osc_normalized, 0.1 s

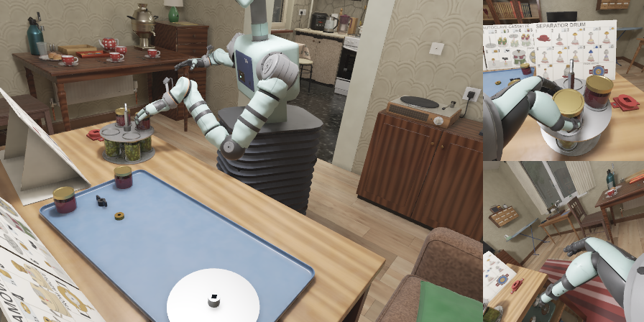R 274 -446 223, 72 63 -29, 63 -77 -11, 81, tips 13 -10 103, 18 89 104, 3 90 105. L 522 17 136, 44 -51 -74, -75 -66 0, 48, tips 13 -8 105, 18 -67 105, 3 -70 105. Base. Camera 617 1276 607, -34 -82 -45, -94 34 8

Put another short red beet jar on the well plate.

[0.000, 0.000, 0.000, 0.000, 0.000, 0.000, -1.00, 0.000, 0.000, 0.000, 0.000, 0.000, 0.000, 0.000, 0.000, 0.000, 0.000, 0.000, 0.000, 0.000, 0.000, 0.000, -0.20, 0.007, 0.008, 0.000, 0.000, -0.006, -0.007, 0.001, -0.012, 0.000, 0.000, 0.000, 0.000]
